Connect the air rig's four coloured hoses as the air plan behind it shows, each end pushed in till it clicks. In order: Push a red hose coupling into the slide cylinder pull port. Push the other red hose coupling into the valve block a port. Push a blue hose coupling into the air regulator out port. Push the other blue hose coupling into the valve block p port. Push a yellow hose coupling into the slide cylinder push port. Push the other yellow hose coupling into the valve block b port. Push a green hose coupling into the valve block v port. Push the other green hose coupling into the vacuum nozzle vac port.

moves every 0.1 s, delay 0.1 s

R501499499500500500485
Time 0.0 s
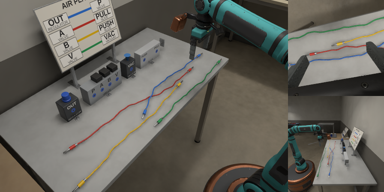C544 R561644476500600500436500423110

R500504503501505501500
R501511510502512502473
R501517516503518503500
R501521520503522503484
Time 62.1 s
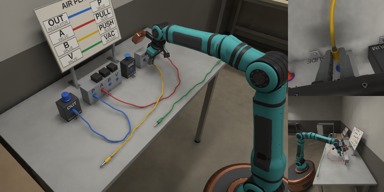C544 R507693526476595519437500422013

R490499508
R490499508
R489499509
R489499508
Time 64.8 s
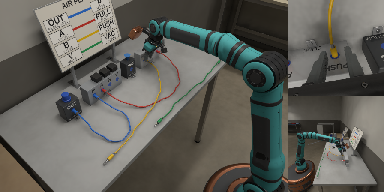C544 R504686525475595518441500420033

R488488434500480500500
R484497431499480500500
R482501430500480500500
R482503429499479500500
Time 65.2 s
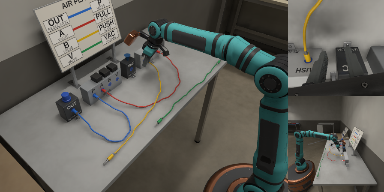C544 R500682505472595513459501409033

R482504429499479500500
R482503429499479500500
R482503430499479500500
R482503429499479500500
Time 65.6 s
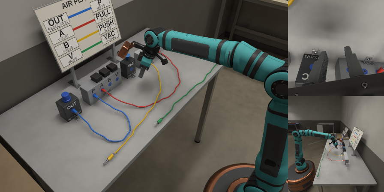C544 R493683481470595506483501401033

R482504430499479500500
R482504430499479501500
R482504430499479501500
R482504429499479501500
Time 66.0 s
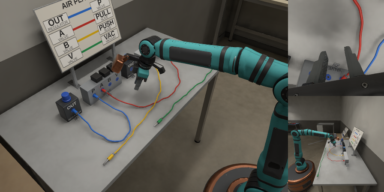C544 R488684461470595500503501400033

R482504429499479500500
R482503429499480500500
R482503430499480500500
R482503430499479500500
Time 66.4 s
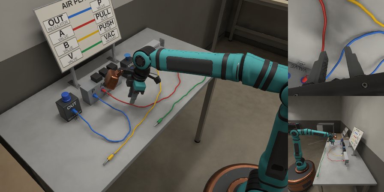C544 R482686439470595493525501403033

R482504430499479500500
R482504430499479500500
R482504430499479500500
R482504430499479500500
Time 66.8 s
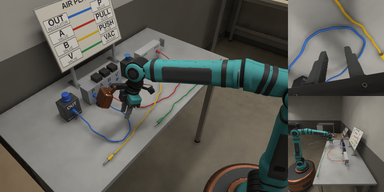C544 R476687415474595486549501413033

R482504430499479500500
R482504430499479500500
R483503431499480500500
R485503438499482501500
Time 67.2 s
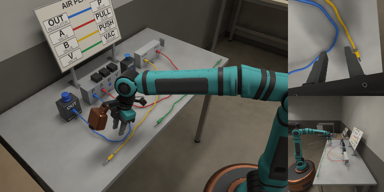C544 R470689393478595480568500426033

R488502449499485501500
R492501466499490500500
hold
R499499493499498500500
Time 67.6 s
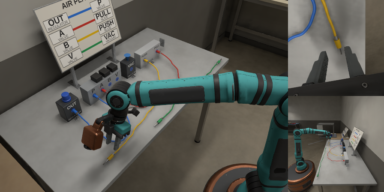C544 R467690380480595477576500435033

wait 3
R501499500
hold
hold
R502499501
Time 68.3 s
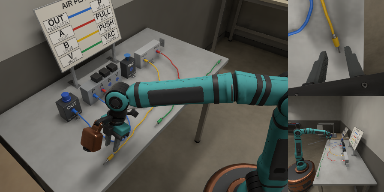C544 R466690379480595476577500436033

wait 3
R501498500
hold
hold
R500510498500499500500
R498522496500497500500
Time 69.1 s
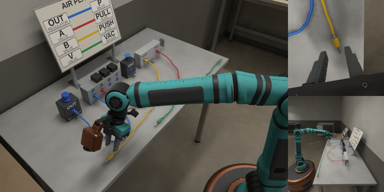C544 R466690380480595476577500436033

R497531495
R496532495500497500500
R498527495
R498520496
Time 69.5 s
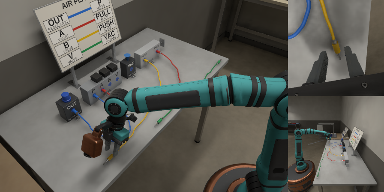C544 R465698378481595476579500438033

R500512497
hold
hold
hold
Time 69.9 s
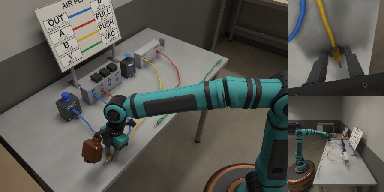C544 R465704377482595476579500439033

hold
R501498500500499501467
hold
hold
R501499500500500500500
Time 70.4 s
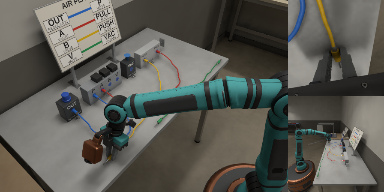C544 R465704377481595475580500440013

R501492502500502500500
R501478505500505500500
R501465510500511500500
R502457516500516500500
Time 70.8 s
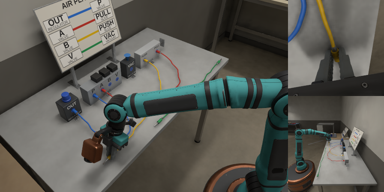C544 R464702378481595476579500438013

R502459524500521500500
R503463533500523500500
R503472540500525500500
R503480546501525500500
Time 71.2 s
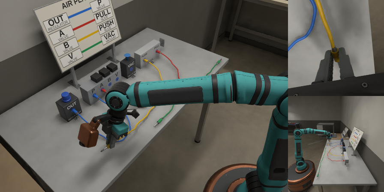C544 R465690384477595480565499424013

R504489549501525500500
R504494551501525500500
R504496551501525500500
R504497551501525500500
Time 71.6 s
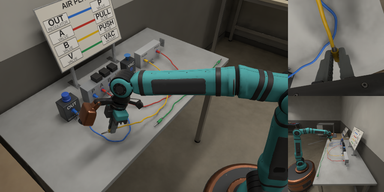C544 R465685401472595488538499408013

R504498551501525500500
R504498551501524500500
R504498552501525500500
R504498552501525500500
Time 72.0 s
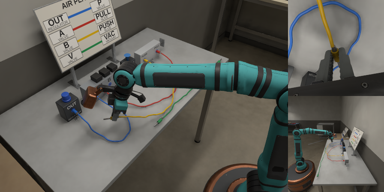C544 R466684415470595495515499401013

R504498552501525500500
R504498552501525500500
R504498551501524500500
R504498552501525500500
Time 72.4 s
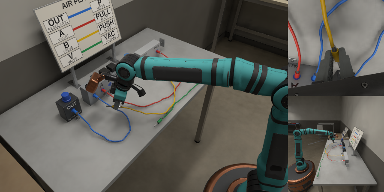C544 R467684433470595504484499401013

R503500551501525500500
R503502551501525500500
R501506550501524500500
R498511549501524500500
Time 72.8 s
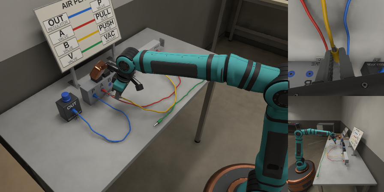C544 R468685448472595511461500408013

R495517544501522500500
R493521537501517500500
R494519526
R497512515500505500500
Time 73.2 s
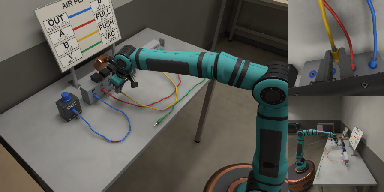C544 R466689462476595518440500420013

R499505506
hold
hold
hold
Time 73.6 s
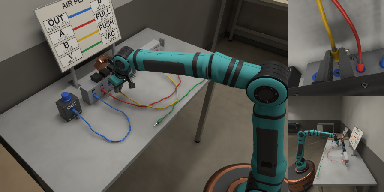C544 R465693466477595519437500423013

R502499504
R502500508
R501500510500501500500
R500500510
R498499508
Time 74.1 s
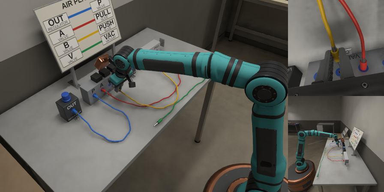C544 R465693468477595519436500423013

R496498507
R493498507
R492498507
R491499508
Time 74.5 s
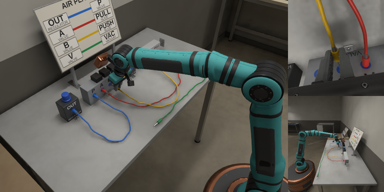C544 R463693470477595519436500423013

R491499508
R491499508
R491499509
R491499509
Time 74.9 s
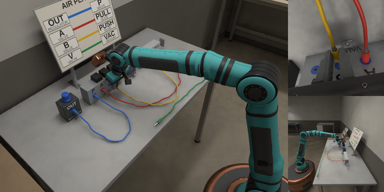C544 R461693473477595519436500423013

R489499510501500501500
R490499509
R489499510
hold
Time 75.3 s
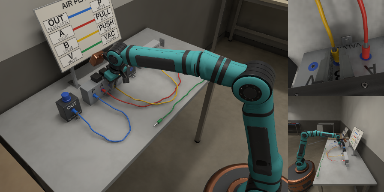C544 R457693475477596519436500423013

R495499505
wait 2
R499499501
R502499499
hold
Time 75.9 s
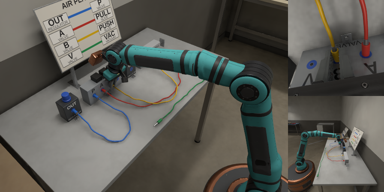C544 R457693476478596519436500423013

hold
hold
R502499500500500500520
hold
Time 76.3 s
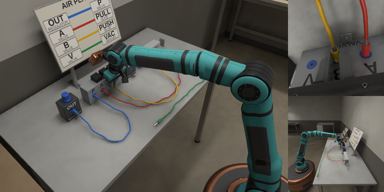C544 R457693476477595520436500423013

hold
hold
hold
hold
hold
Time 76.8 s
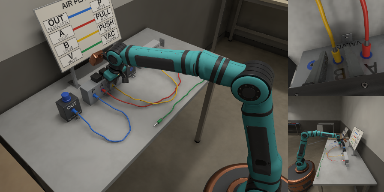C544 R457693476477595520436500423033

R506486495500499500500
R511474491500497500500
R519467485500491501500
R525469481500484501500
R530478477500479500500
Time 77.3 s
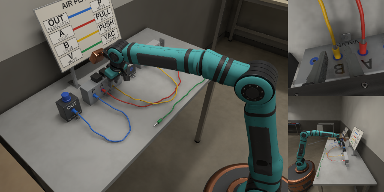C544 R460688473476595519439500421033

R533486475500476500500
R535494473500476500500
R536499473500475500500
R536502473499476500500
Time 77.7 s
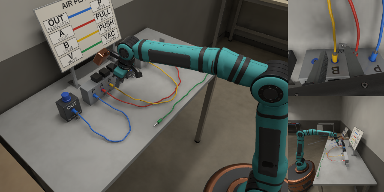C544 R469682466472595513459501409033

R536503473499475500500
R536504472499476500500
R536504472500476500500
R536504472500476500500
